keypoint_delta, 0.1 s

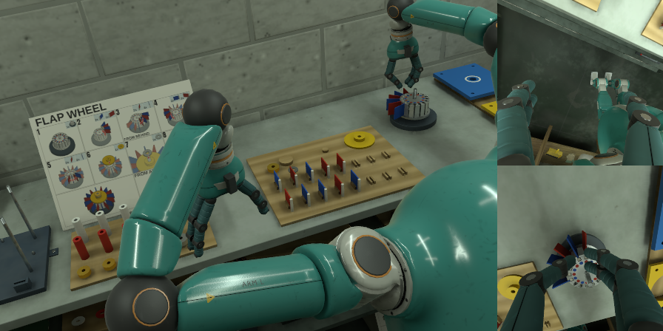R 387 668 1311, 11 99 2, 98 -11 14, 11, tips 0 -15 145, 12 14 146, -12 13 146. L -108 569 634, 0 100 0, 82 0 58, 126, tips 0 75 145, 12 -74 147, -12 -74 147. Base. Camera 777, -7 57 82, 99 13 0

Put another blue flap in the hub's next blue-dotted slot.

R471481454495501498507499500t500497500i500503500m500503500 L500500500 B500500500
